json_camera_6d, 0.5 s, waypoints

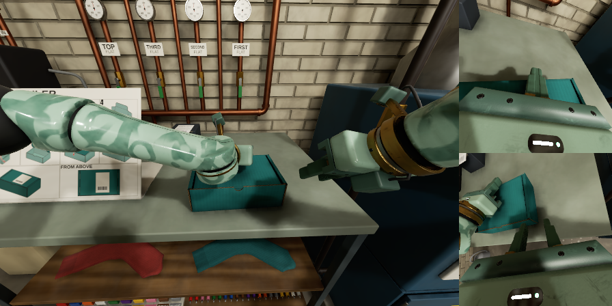R 168 41 300, -24 35 91, 97 13 20, 33. L 24 -1 476, 24 -5 97, 97 1 -24, 0. Base. Head 5 28. Camera 1155, 0 -88 -47
{"right": {"position": [0.168, 0.041, 0.300], "rotation": [0.046, -0.927, 0.373, 0.971, 0.130, 0.203], "gripper": 0.033}, "left": {"position": [0.024, -0.001, 0.476], "rotation": [0.001, -0.998, -0.056, 0.970, 0.014, -0.241], "gripper": 0.000}, "base": [0.000, 0.000, 0.000], "head": [0.086, 0.489]}

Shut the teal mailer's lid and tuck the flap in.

{"right": {"position": [0.185, -0.018, 0.394], "rotation": [-0.580, -0.815, -0.007, 0.733, -0.525, 0.432], "gripper": 0.040}, "left": {"position": [0.016, -0.027, 0.447], "rotation": [-0.002, -0.996, -0.090, 0.974, 0.019, -0.226], "gripper": 0.030}, "base": [0.000, 0.000, 0.000], "head": [0.085, 0.490]}
